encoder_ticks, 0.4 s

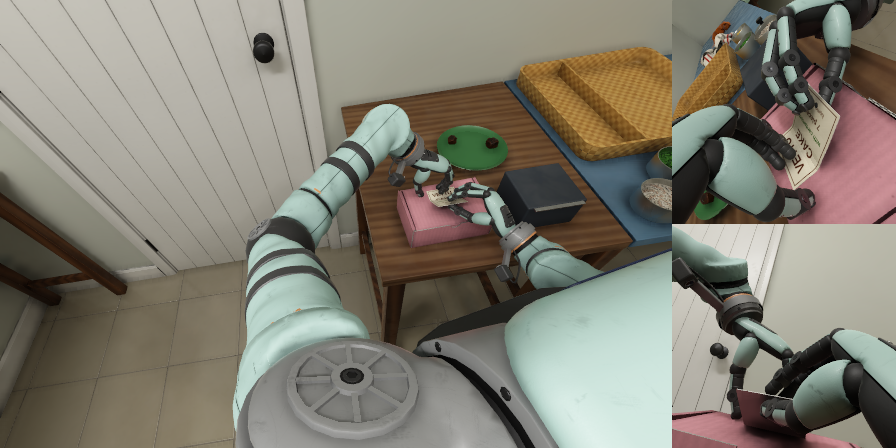R joints -11 16 -31 109 40 21 -17, 400 -81 94, 74 56 -36, 56 -22 80, 5, tips 12 30 104, 18 46 105, 3 49 105. L joints 58 17 -52 73 102 -78 -25, 457 -64 76, -2 -3 -100, 13 99 -3, 30, tips 12 -18 104, 17 -61 105, 3 -60 105. Torso joints 289. Base. Camera 50 226 614, 59 -11 -80, -30 -95 -9
1919,2230,1698,3287,2505,2289,1858,5,12,30,104,18,46,105,3,49,105,2706,2245,1458,2883,3205,1161,1763,30,12,-18,104,17,-61,105,3,-60,105,289,0,0,2048

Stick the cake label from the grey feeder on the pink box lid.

1917,2230,1698,3290,2505,2287,1858,21,13,21,104,18,53,105,3,54,105,2702,2244,1459,2880,3205,1164,1757,31,13,-18,104,18,-61,105,3,-61,105,289,0,0,2048
